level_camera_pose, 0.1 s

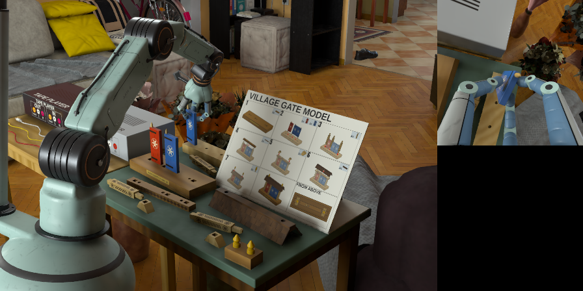R -94 681 1924, -22 89 40, 87 -1 50, 28, tips 0 -23 147, 18 11 146, -19 11 146. Base. Camera 812, 0 38 92, 100 1 0
R477670731478589540587499550028t500500500i500500500m500500500 B500500500

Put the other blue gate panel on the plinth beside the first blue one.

R476670731478589540587499550022t500506500i496498501m504497501
